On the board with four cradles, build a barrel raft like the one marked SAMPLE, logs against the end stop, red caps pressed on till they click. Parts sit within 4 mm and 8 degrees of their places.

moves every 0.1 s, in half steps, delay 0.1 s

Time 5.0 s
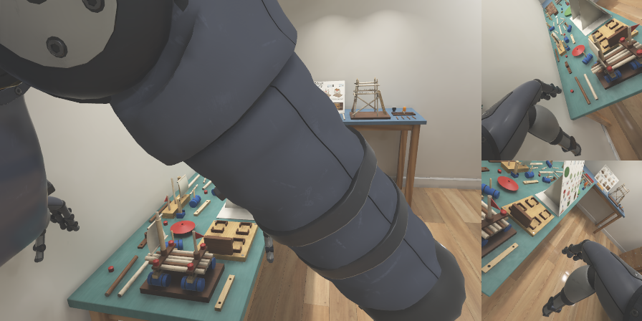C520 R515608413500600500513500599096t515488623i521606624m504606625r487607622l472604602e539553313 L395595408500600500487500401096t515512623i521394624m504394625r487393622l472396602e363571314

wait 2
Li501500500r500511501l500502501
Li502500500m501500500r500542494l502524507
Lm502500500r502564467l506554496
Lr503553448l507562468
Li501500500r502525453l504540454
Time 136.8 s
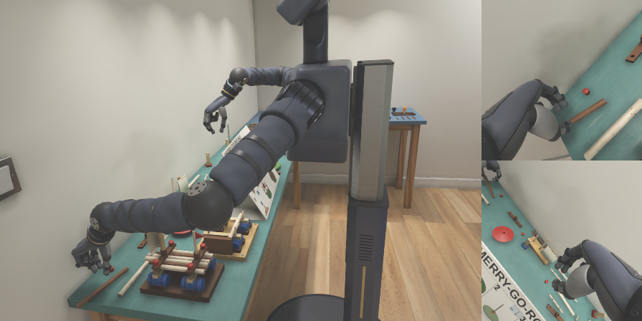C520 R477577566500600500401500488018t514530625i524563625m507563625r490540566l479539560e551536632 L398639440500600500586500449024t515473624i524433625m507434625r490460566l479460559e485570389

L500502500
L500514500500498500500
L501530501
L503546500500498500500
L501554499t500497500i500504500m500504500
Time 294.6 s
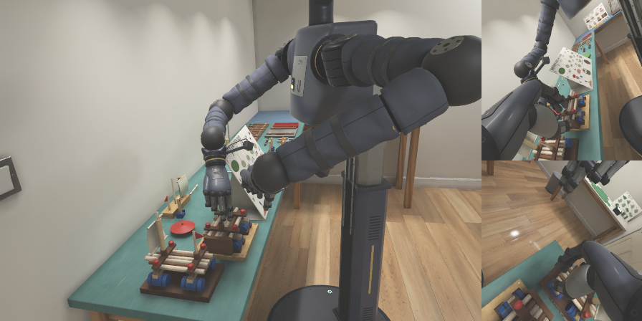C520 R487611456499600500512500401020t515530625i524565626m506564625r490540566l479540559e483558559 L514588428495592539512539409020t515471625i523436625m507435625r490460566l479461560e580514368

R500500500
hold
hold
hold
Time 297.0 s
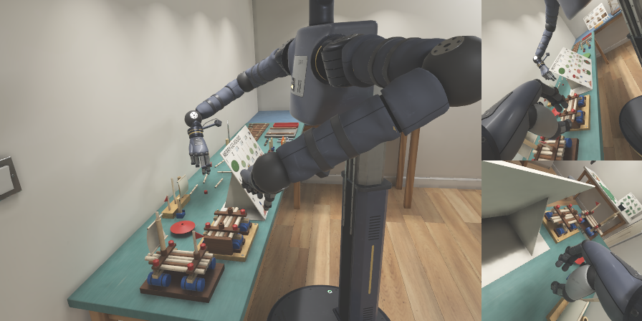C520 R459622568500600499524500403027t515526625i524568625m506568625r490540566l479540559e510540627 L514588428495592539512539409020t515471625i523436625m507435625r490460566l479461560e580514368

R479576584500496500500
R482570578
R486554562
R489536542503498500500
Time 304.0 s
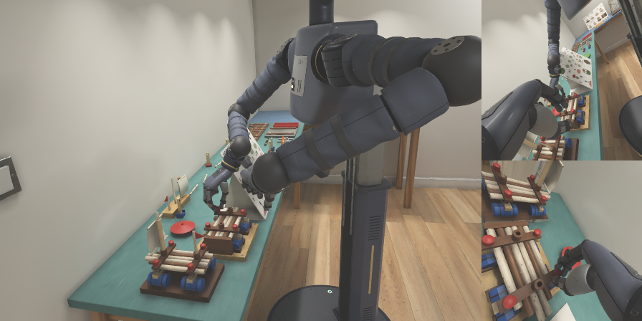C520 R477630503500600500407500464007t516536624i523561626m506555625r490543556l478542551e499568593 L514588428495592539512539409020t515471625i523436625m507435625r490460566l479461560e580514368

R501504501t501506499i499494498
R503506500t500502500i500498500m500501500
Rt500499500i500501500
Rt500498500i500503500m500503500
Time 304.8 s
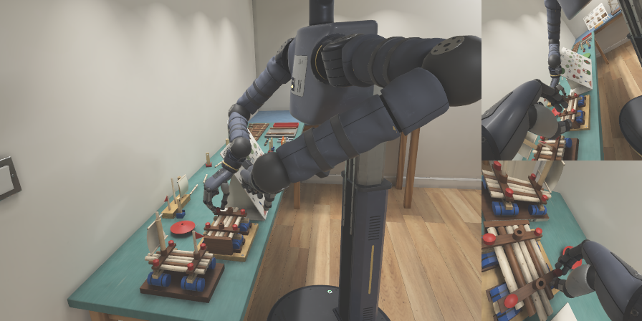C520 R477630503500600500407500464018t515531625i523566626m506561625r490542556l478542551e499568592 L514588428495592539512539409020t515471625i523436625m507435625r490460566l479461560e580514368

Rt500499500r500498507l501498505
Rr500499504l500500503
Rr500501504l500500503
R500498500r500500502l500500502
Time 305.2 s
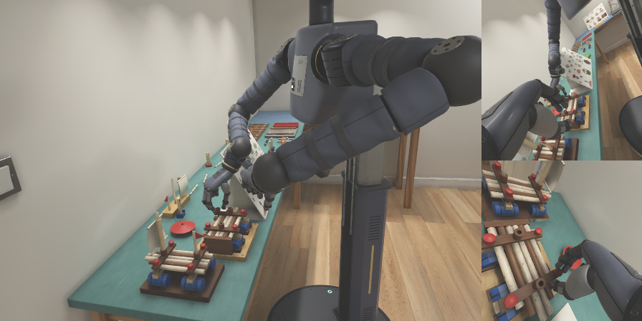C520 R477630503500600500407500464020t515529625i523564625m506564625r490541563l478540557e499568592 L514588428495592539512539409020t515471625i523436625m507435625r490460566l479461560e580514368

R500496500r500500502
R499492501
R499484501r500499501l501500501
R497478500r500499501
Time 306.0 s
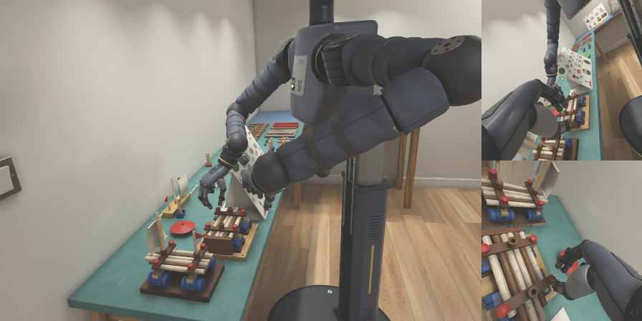C520 R472626501500600500407500464020t515529625i523564625m506564625r490540566l479539559e497566591 L514588428495592539512539409020t515471625i523436625m507435625r490460566l479461560e580514368

R500514500
R503516503e500500500
R504522504
R501526504
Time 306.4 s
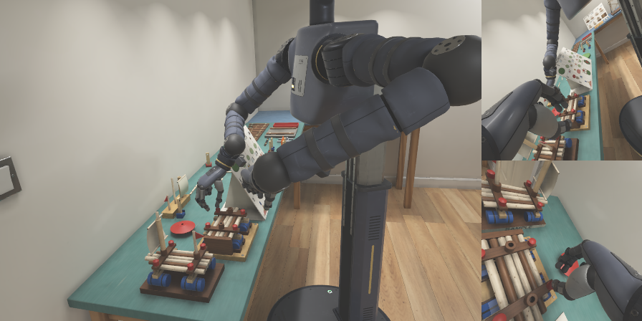C520 R472627501500600500407500464019t515530624i523564625m506564625r490540566l478539560e497566590 L514588428495592539512539409020t515471625i523436625m507435625r490460566l479461560e580514368

R501526504
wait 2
Rt501498501
Rt502497501
R498528507
R500530508
hold
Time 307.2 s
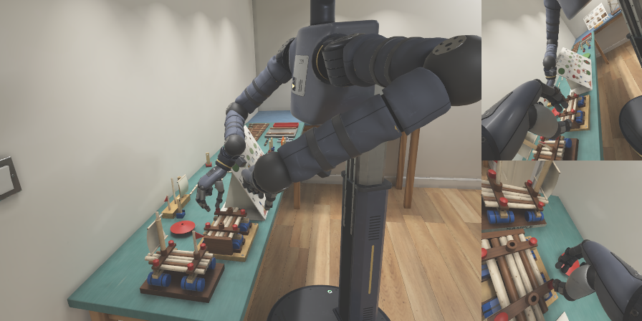C520 R472627501500600500407500464019t514530624i523564625m506564625r490540566l478539560e497566590 L514588428495592539512539409020t515471625i523436625m507435625r490460566l479461560e580514368

R501532507t502497502
hold
Rt502496502
Rt503496502
Rt503495502
R500534508
R500536508t503495502
R501538507
R501542507t503495502
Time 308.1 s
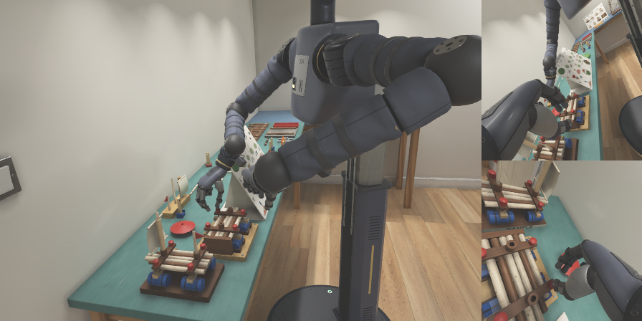C520 R472627500500600499407500464019t514530624i523564625m506564625r490540566l478539560e497566590 L515588428494592539511539409020t515471625i523436625m507435625r490460566l479461560e580514368

Rt503494502
R500544508
Rt504494502
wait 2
R501518507
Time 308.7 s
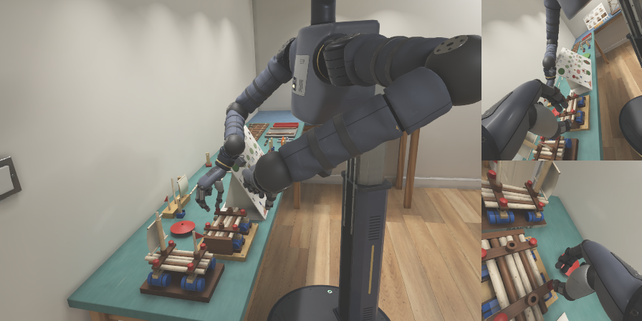C520 R472627500501600499407500463020t514530624i523564625m506564625r490540566l478539560e496566590 L515588428494592539511539409020t515471625i523436625m507435625r490460566l479461560e580514368

R498494504501500501500t505494502
R496474487500486503500
R496462469500470503500t500499500e472470496
R495474453499454501500t497504499e464464487
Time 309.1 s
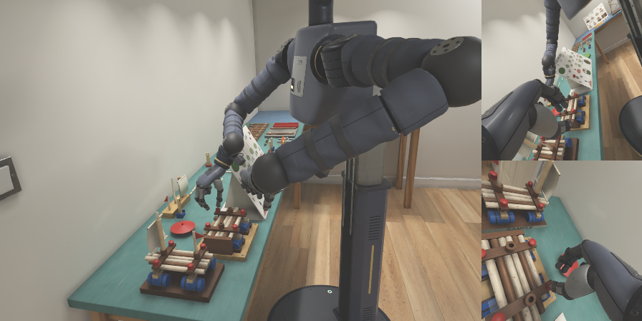C520 R471624499501600501410501457025t519524626i523564625m506564625r490540566l478539560e493563590 L513588428495592539512539409020t515471625i523436625m507435625r490460566l479461560e580514368

R493492442499442501500e464466478
R492500437500436500500t497504499e462464470
R491502436499436499500e458460460
R492502437499440499500e458456454
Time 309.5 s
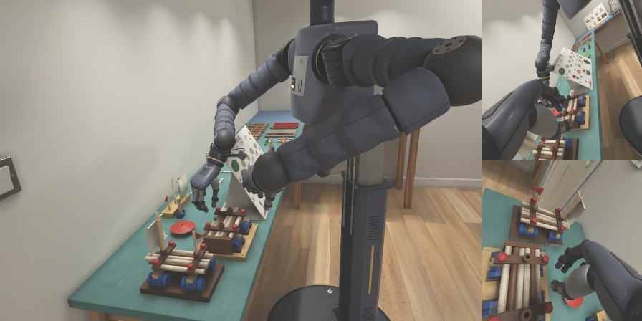C520 R470621486500600501437501422021t515529625i523564625m506564625r490540566l478539560e485555583 L514588428495592539512539409020t515471625i523436625m507435625r490460566l479461560e581514368

R494500443500444500500e462454448
R495500456499456501500e470460455
R494500470497470500500e479470468
R498500486499484499500
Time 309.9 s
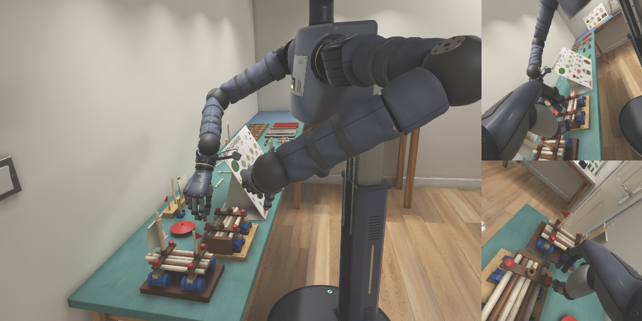C520 R469622475500600500470500405020t515529625i523564625m506564625r490540566l478539560e478547573 L514588428495592539512539409020t515471625i523436625m507435625r490460566l479461560e580514368

hold
hold
hold
R500514500
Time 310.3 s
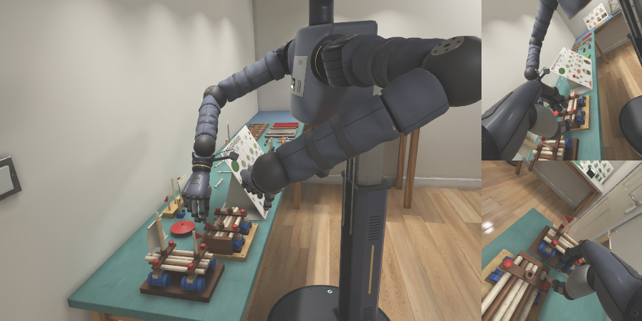C520 R469622474500600500474500403020t515529625i523564625m506564625r490540566l478539560e477546572 L514588428495592539512539409020t515471625i523436625m507435625r490460566l479461560e581514368

R499528499
R500524500
R499516501
R501514501
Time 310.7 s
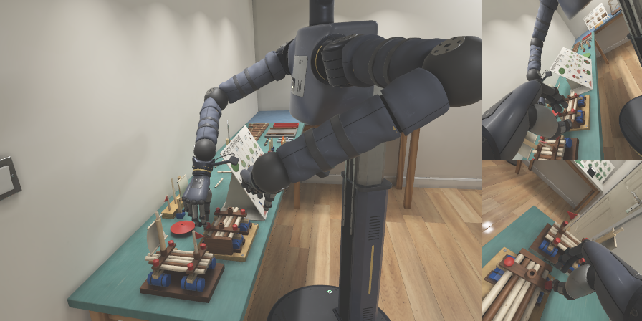C520 R468626474500600500474500403020t515529625i523564625m506564625r490540566l478539560e478549571 L514588428495592539512539409020t515471625i523436625m507435625r490460566l479461560e581514368

R501514501
R500520503
R500526503
R500532506
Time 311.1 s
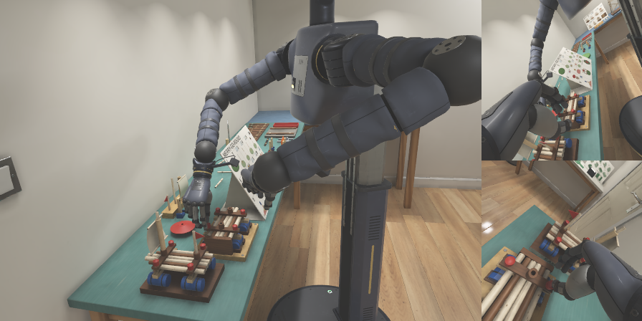C520 R468627473500600499474499403021t514529624i523564625m506564625r490540566l478539560e479549571 L514588428495592539512539409020t515471625i523436625m507435625r490460566l479461560e580514368

R498538507t501501500
R498540507
hold
Rt501502500
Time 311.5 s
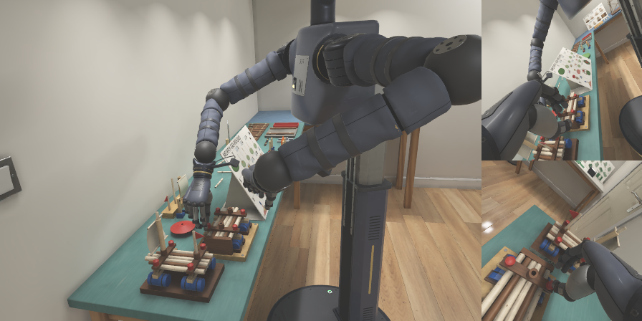C520 R469627473500600500474500403021t514529624i523564625m506564625r490540566l478539560e479549570 L515588428494592539511539409020t515471625i523436625m507435625r490460566l479461560e580514368

hold
R500534506t501502501
R498512504
R495484507499504501500i500499500
R485454525497516500500t501501500i500498500m500498500r500500499
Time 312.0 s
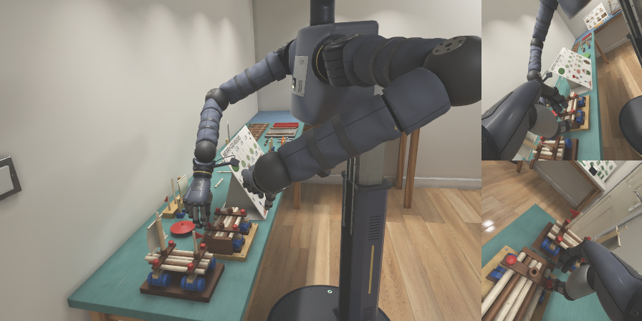C520 R468626474500600501473501404019t515531624i523564625m506564625r490540566l478539560e478549572 L514588428495592539512539409020t515471625i523436625m507435625r490460566l479461560e581514368

R473430548497532500500t500499500i500499500m500500501r500500499
R464430576499548501500t500499500r499500500e512482578
R456440594499558501500r500500501e520486582
R451452595500564500500e525492575
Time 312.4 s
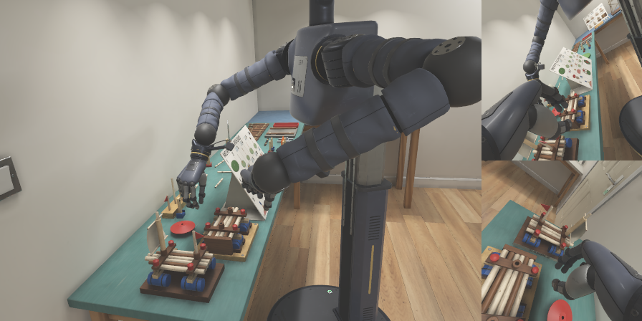C520 R460611489500600500443500418018t515530624i523563625m506564626r490540566l478539560e481545588 L514588428495592539512539409020t515471625i523436625m507435625r490460566l479461560e581514368

R452464590500566500500e524496559
R456478583500566500500
R461490579501566499500
R462496575503564500500
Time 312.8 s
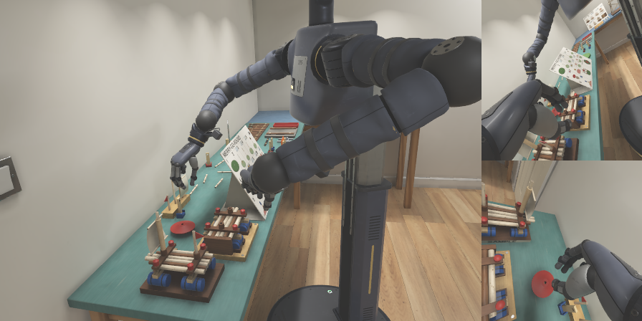C520 R452606506500600499413500450019t515530624i523563625m506564626r490540567l478539560e485545597 L514588428495592539512539409020t515471625i523436625m507435625r490460566l479461560e581514368

R464500573503564500500
R461502573500566500500e508504509
R459506577500566500500
R456512586503566500500
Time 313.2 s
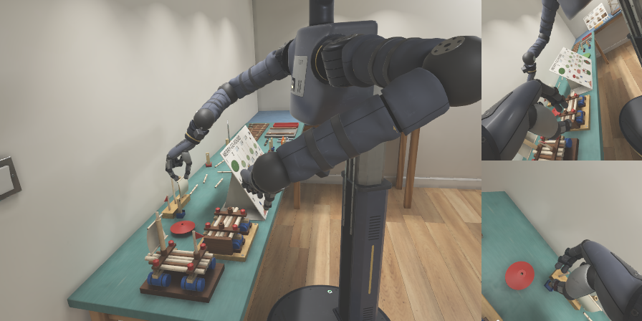C520 R442606525500600499400500504019t515530624i523563625m506564626r490540567l478539560e489547602 L514588428495592539512539409020t515471625i523436625m507435625r490460566l479461560e581514368

R453522594503564500500
R451526598500562500500e510506508
R453526594500558500500e505502506
R462522575501544499500
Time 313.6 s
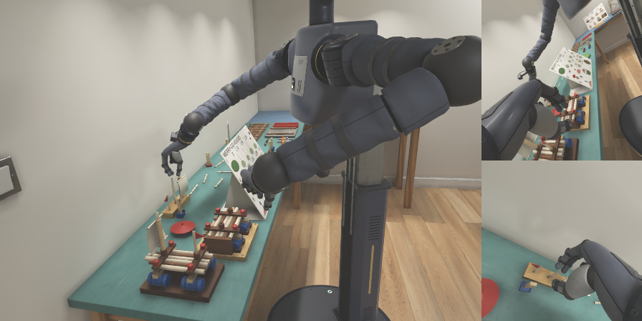C520 R431611546500600499413500549019t515530624i523563625m506564626r490540567l478539560e491549604 L514588428495592539512539409020t515471625i523436625m507435625r490460566l479461560e580514368

R473516551503530500500
R487508525501514501500
R497502506
hold
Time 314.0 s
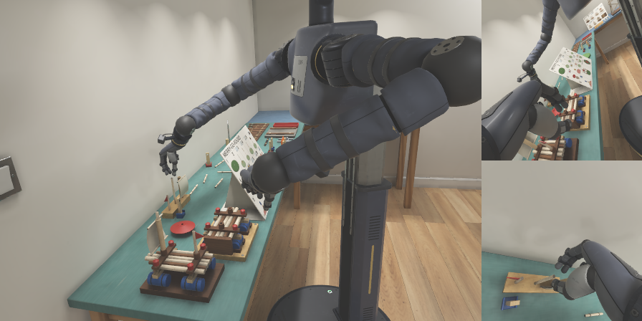C520 R428613553500600500421500561019t515530624i523563625m506564626r490540567l478539560e492550604 L514588428495592539512539409020t515471625i523436625m507435625r490460566l479461560e580514368

R500500500500500500500
R500504500
R501520499
R504538496
